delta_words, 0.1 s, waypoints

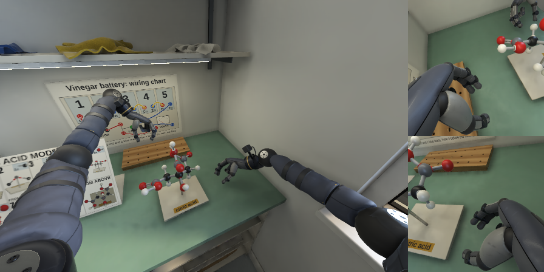R 79 502 424, -63 68 -37, -37 15 92, 45, tips 15 17 124, 24 77 125, 6 77 125, -10 41 66, -22 39 60. L -289 375 551, 5 93 -37, -86 -16 -49, 45, tips 14 -17 124, 24 -76 126, 6 -77 125, -10 -40 66, -21 -39 59. Base. Head 22 33. Camera 590, 0 55 84, 100 0 0

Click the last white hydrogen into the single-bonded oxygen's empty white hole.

done
